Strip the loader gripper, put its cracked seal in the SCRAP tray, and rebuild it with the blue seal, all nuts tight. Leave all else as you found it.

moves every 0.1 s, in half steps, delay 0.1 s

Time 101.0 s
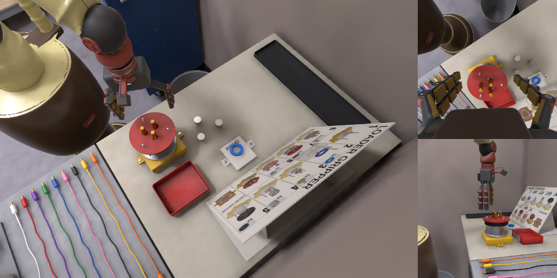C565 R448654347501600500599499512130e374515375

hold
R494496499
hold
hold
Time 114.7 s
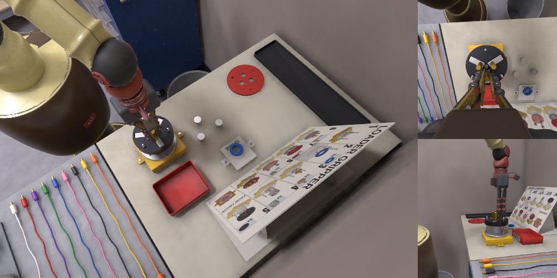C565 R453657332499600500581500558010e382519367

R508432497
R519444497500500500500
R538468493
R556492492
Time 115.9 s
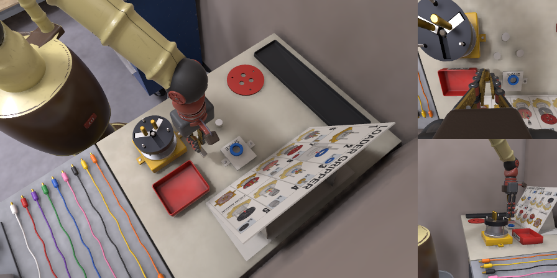C565 R484669328498600500580501560010e405535361

R501554498
R496534498
R496520498
R496518500501500498500
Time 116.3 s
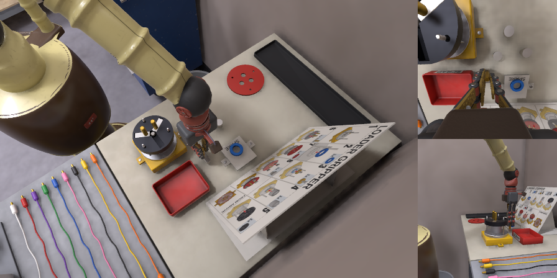C565 R485680328499600500580501560010e411541359

R496510498
R496502498
hold
hold
R498500499500500500514
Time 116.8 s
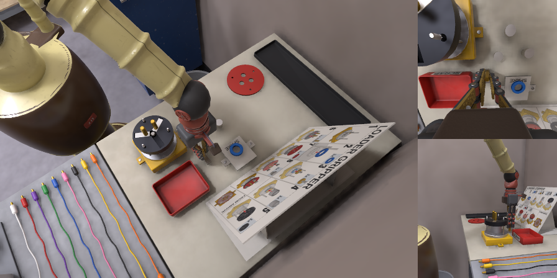C565 R485682327500600500580500560010e412543358

hold
hold
hold
hold
hold
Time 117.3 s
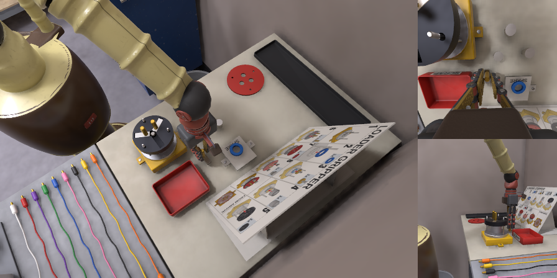C565 R485683327500600500580500560021e412543358

hold
R496496500
hold
hold
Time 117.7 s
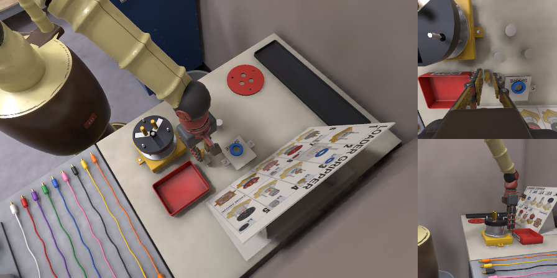C565 R484683328500600500580500560024e412543358

hold
R498470499
R496444498500504500500
R496426498500530500500
R488426502500560500500
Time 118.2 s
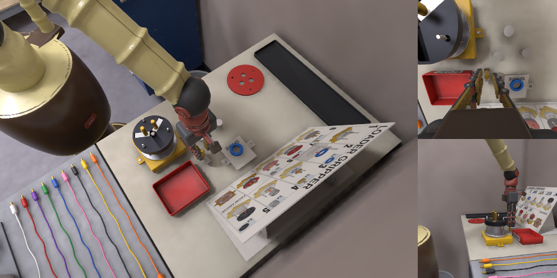C565 R485677327500600500581500559024e410540359

R477416503500586500500
R458410506500602500500
R437416510502610501500
R417430514503612499500
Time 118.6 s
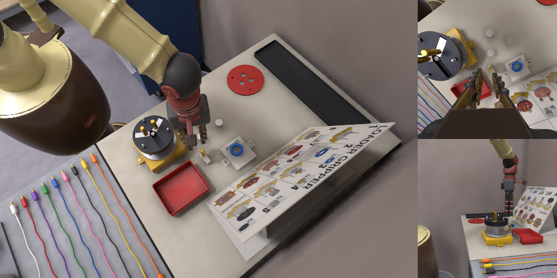C565 R480661328500600500600500507024e401530362

R403446517502616501500
R398456519502616501500
R396464518502614501500
R401472516502608501500
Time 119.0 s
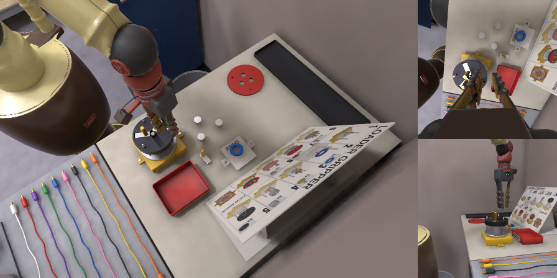C565 R462649332501600500573499431024e383519368

R420488513501588503500
R441502509503566503500
R470506504503536503500
Re506494496
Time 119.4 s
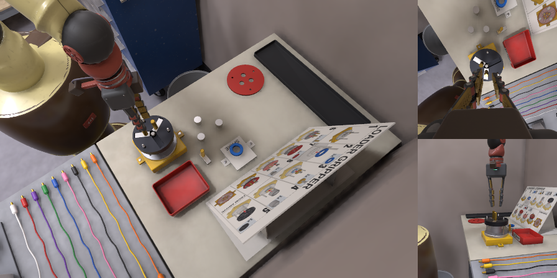C565 R446646335501600500516500401024e371514373

hold
R496498500500500500500
hold
hold
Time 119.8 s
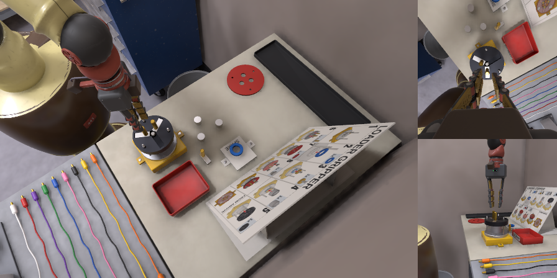C565 R445647335500600500511500401024e370513373

hold
hold
hold
hold
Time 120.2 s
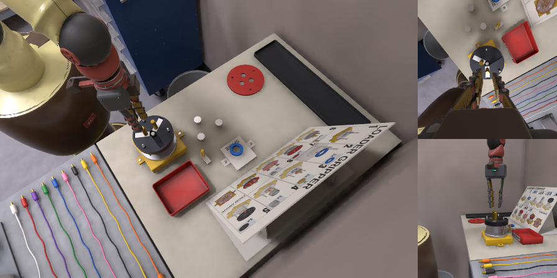C565 R445647335500600500511500401024e370513373

hold
R496516498
R495536496
R495540496
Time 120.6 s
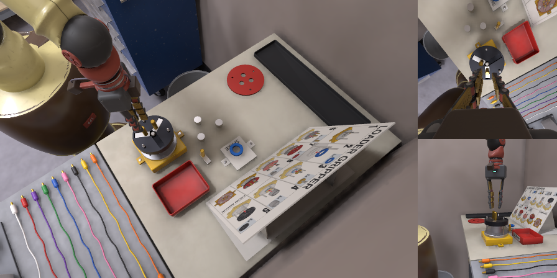C565 R444649335500600500511500401024e371514372

R496530498
R497522501
R496518500
R498510499
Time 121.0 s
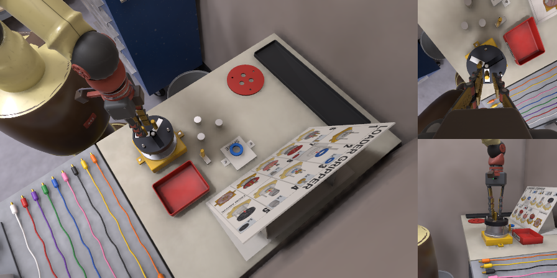C565 R444656335500600500511500401024e375516370

hold
hold
R496498500500500500476
hold
hold
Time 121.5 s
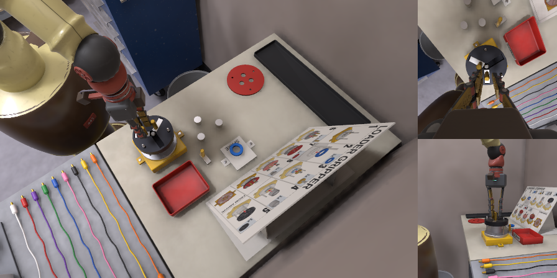C565 R444657335500600500511500401024e376517370

R498496499
hold
hold
hold
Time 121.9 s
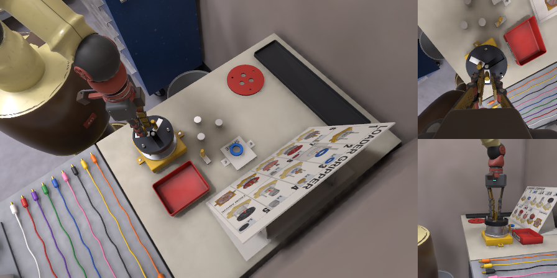C565 R444657335500600500511500401013e376517370

hold
hold
hold
hold
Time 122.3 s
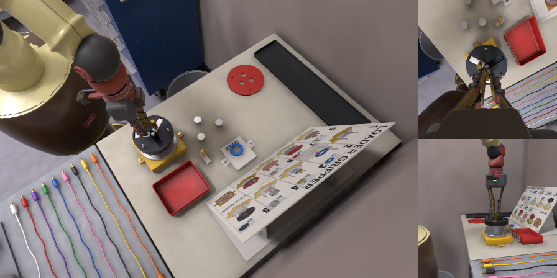C565 R444657335500600500511500401011e376517370

hold
R498468499500502500500
R497438501500506500500
R502416505501516498500
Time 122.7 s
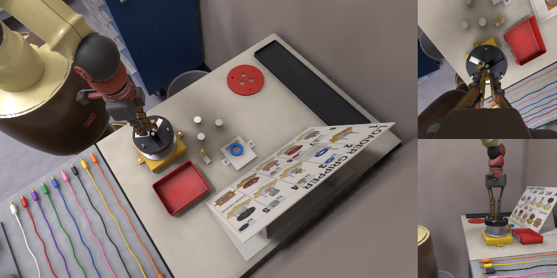C565 R444656335500600500510500401010e375516370

R507418514500524500500
R517436525500524500500
R528462536500524500500
R539494552502526501500
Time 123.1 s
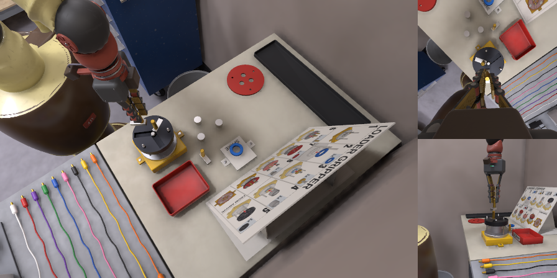C565 R446641338500600500496500400010e368512375

R548518566502530501500
R553536573501534498500
R551550574501536498500
R545566567502536496500
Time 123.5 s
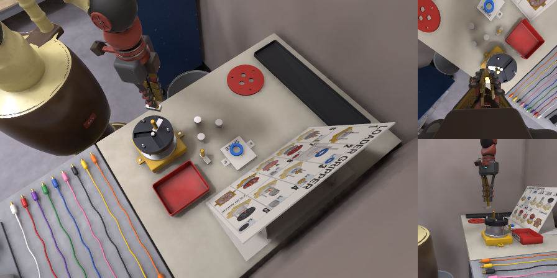C565 R456643351499600499475499403010e375514377

R537578555502536496500
R527592538502538496500
R516598524503538499500
R504594511503534499500
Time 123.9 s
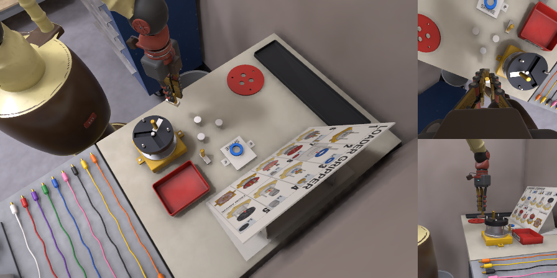C565 R465660363499600499450499413010e388521379

R499582502502528496500
R496558498500516496500
R494538498
R496524498
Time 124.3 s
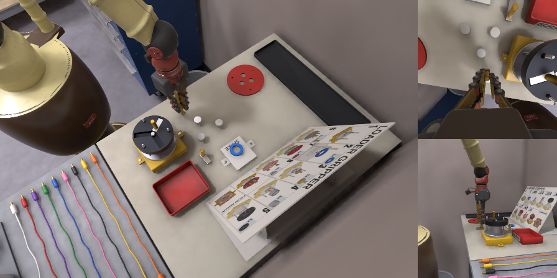C565 R466678364500600500434500425010e398529377

R496518498500500500500
R499508497
R498502499
hold
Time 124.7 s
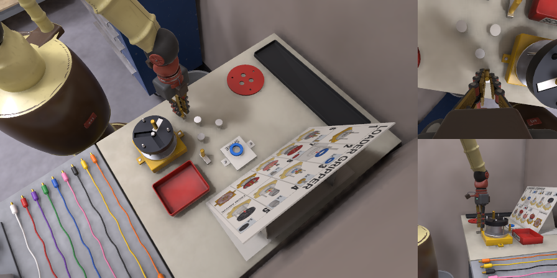C565 R466682364500600500434500425010e401531377

hold
R496500498500500500514
hold
hold
hold
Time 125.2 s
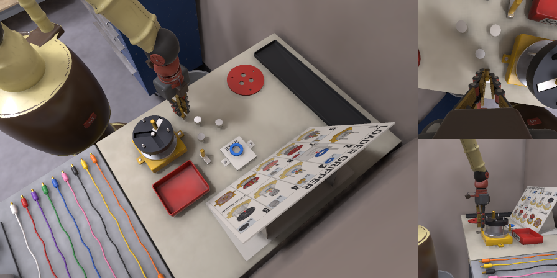C565 R466682364500600500434500425011e401531377

hold
hold
hold
hold
hold
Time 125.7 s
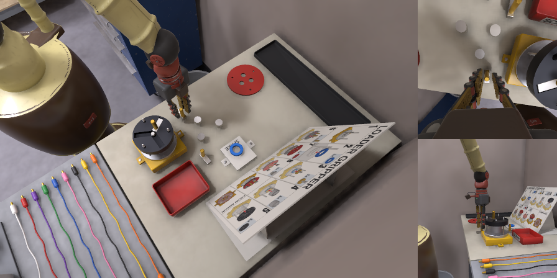C565 R466682364500600500434500425024e401531377

hold
R498472499
R498446499501504498500
R496428498501524498500
R492424494500546500500
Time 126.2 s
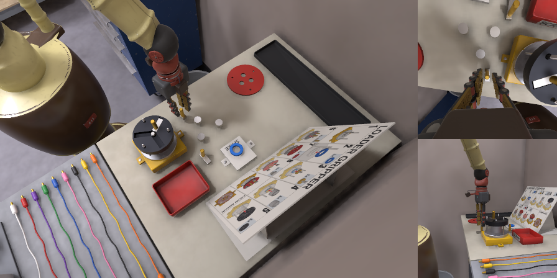C565 R466678364500600500433500425024e398528377

R488416482502566501500
R480414470502576501500
R471420452502582501500
R461430439500582500500
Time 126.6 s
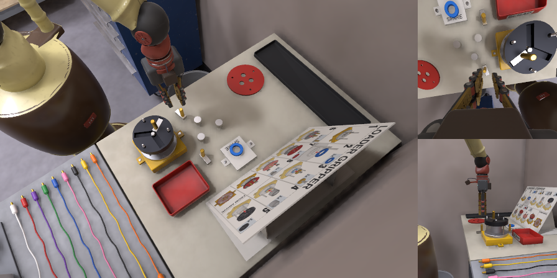C565 R464661361501600500409501460024e388521378

R453444427500584500500
R450456424499580502500
R457470433501568503500
R467478451499550502500
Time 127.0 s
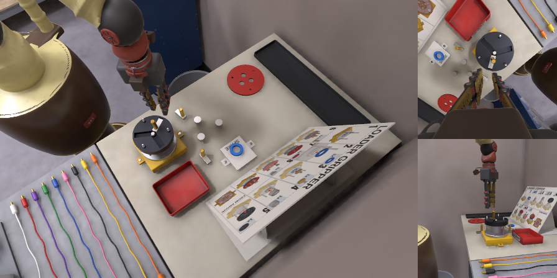C565 R455649347501600500402501518024e377515375

R481488474499528502500
hold
hold
hold
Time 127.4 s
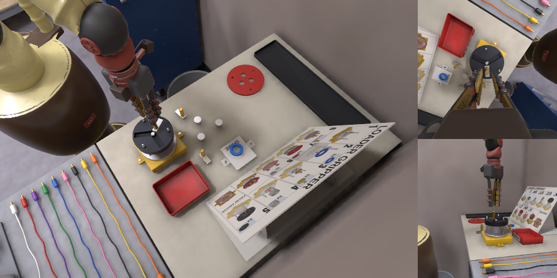C565 R451647341500600500409500541024e374514373

hold
hold
hold
hold
R496516498500496500500
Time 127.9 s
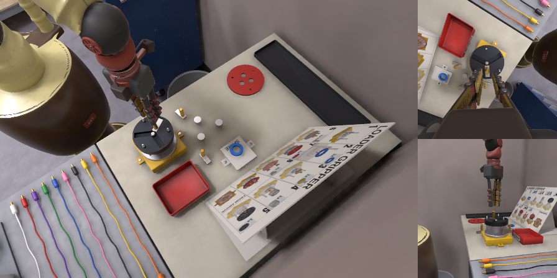C565 R451647341500600500408500540024e374514374

R494536498500494500500
R494540498
R497530497
R498522499
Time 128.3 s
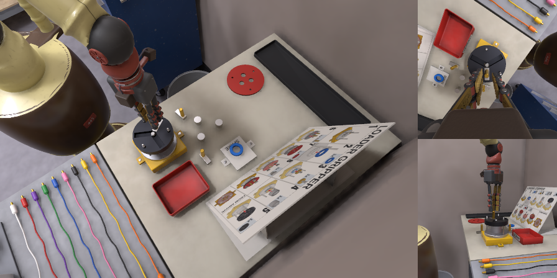C565 R451654341499600500407499538024e377516372

R496520500
hold
R496502498
hold
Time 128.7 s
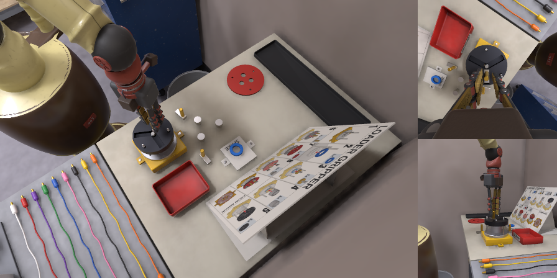C565 R451657341499600500407499538024e379518371

R498498499501500498476
hold
hold
hold
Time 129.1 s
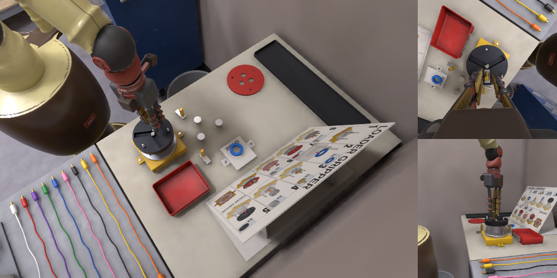C565 R451658341500600500407500538024e379518371

hold
hold
hold
hold
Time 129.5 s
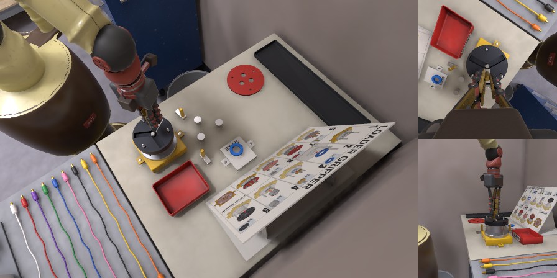C565 R451658341500600500407500538011e379518371

hold
hold
hold
hold
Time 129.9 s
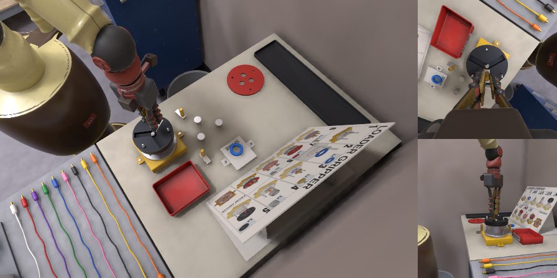C565 R451658341500600500407500538010e379518371

R498472499500498500500
R497450501
R505444509498494499500
R516458518500490500500
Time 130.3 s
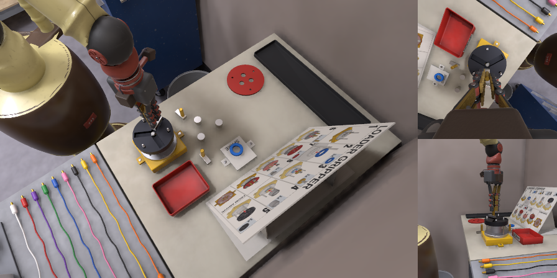C565 R451652341500600500407500537010e377516372

R535478535500486500500
R551496548500482500500
R563510562500478500500
R568518569502476501500
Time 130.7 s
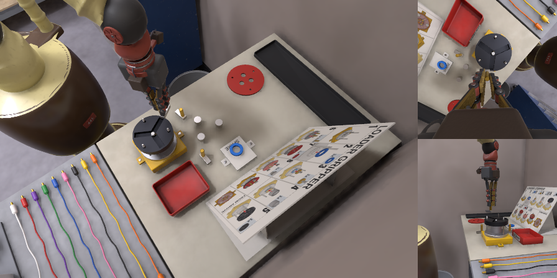C565 R460649349500600499403500526010e379516375

R570526570501476498500
R566530568502476496500
R560540563502476496500
R553550554501476498500
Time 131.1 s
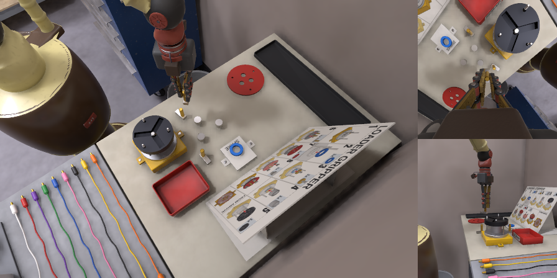C565 R475655363499600499400499509010e391521378

R541568542501476498500
R529578530503476499500
R515576515503480499500
R505566504502484496500
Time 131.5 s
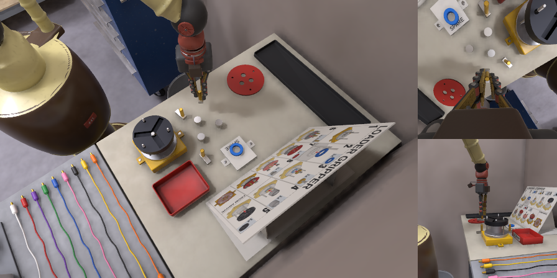C565 R483670372499600500400499491010e404530381

R498548499
R494532499
R496520498
R496518498500500500500
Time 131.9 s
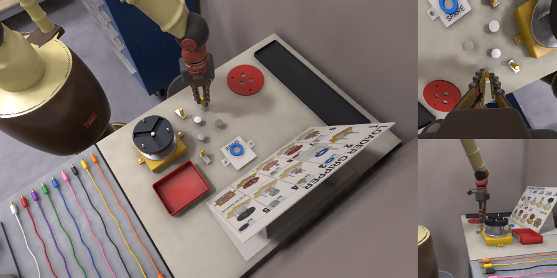C565 R484680372500600500401500486010e409535381

hold
R496500498
R496498498
hold
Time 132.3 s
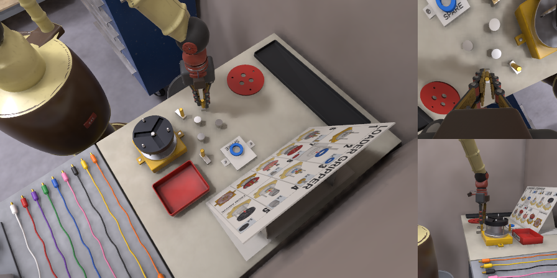C565 R484682372500600500401500486010e411537380

R496498498500500500514
hold
hold
hold
hold
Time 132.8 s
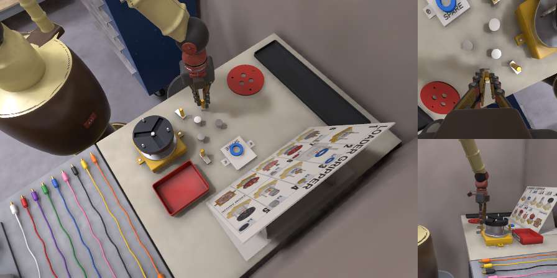C565 R484682372500600500401500486012e411537380

hold
hold
hold
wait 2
R498474499
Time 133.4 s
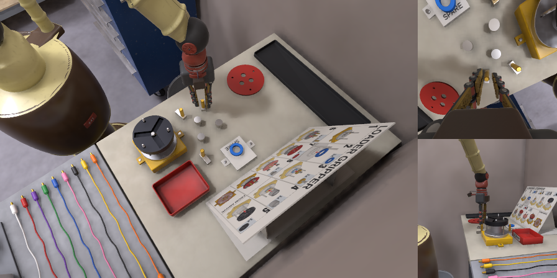C565 R484682372500600500401500486024e411537380

R498450499500498500540
R495434496500492500540
R488438493500488500540
R483442484500484500540
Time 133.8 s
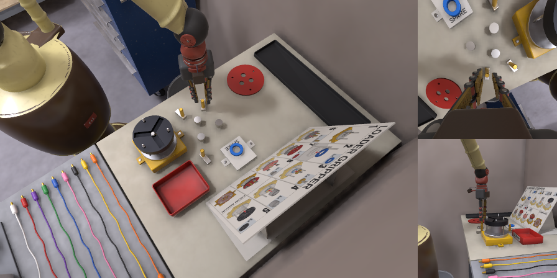C565 R483675372500600500401500484024e407533381

R476446474500482500540
R469456467499482502540
R464462463499482502540
R458472460499482502540
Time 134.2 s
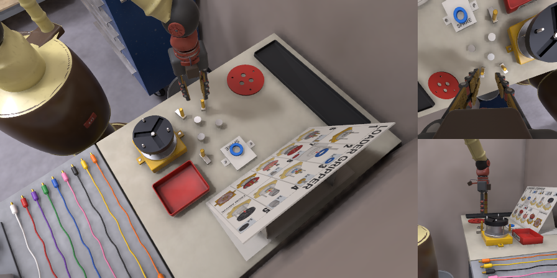C565 R479664367501600500404500472045e399527379

R457476458500482500540
R456480455500482500540
R458482456500484500540
R456484455499484502540
